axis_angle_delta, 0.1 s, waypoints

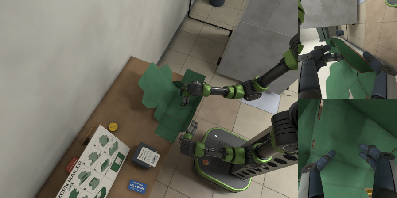R 528 -29 832, 12 13 -98, -55 83 4, 59, tips 0 -39 145, 12 37 146, -12 37 147. L 396 150 861, 5 -91 -40, 17 41 -90, 78, tips 0 48 146, 12 -47 147, -12 -47 147. Base. Camera 411 656 2043, 23 -42 -88, -88 -47 -1

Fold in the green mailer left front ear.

right position: 0.0 -0.1 -2.1; rotation: 0.04 -0.30 0.95 0.4; gripper: 5.9; thumb: 0.0 0.1 0.0; index: 0.0 -0.1 0.0; middle: 0.0 0.0 0.0
left position: 0.0 0.0 -0.1; rotation: 0.79 0.45 0.42 0.4; gripper: 7.9; thumb: 0.0 0.0 0.0; index: 0.0 0.0 0.0; middle: 0.0 0.0 0.0
base: 0.0 0.0 0.0
